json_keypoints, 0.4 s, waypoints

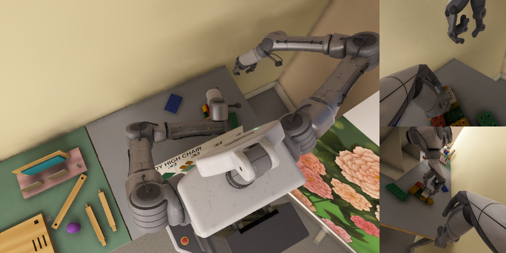R 498 -388 135, 1 0 -100, 23 97 0, 15, tips 16 29 122, 18 73 123, 7 47 80, -11 43 71. L 442 -230 63, -3 -19 -98, -98 18 -1, 14, tips 15 -29 134, 16 -70 135, 7 -48 68, -12 -47 60. Base. Camera 16 186 1335, 28 -18 -94, -45 -89 4
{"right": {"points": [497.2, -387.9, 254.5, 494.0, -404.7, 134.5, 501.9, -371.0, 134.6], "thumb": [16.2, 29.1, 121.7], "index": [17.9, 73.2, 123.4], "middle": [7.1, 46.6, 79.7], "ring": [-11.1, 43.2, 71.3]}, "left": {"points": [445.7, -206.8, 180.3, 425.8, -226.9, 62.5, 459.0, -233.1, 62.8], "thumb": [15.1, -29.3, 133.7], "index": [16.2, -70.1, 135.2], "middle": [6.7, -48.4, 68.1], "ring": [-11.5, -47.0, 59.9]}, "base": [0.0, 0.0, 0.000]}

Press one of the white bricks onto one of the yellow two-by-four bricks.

{"right": {"points": [497.2, -388.0, 254.4, 494.0, -404.7, 134.4, 501.9, -371.3, 134.4], "thumb": [15.8, 29.1, 121.7], "index": [17.9, 73.3, 123.4], "middle": [7.1, 47.0, 79.0], "ring": [-11.1, 43.2, 71.4]}, "left": {"points": [445.7, -206.9, 177.4, 432.6, -228.3, 59.7, 452.2, -232.0, 59.8], "thumb": [18.1, -67.3, 117.7], "index": [23.8, -31.9, 117.3], "ring": [-11.5, -47.1, 60.0]}, "base": [-0.2, 0.0, 0.000]}
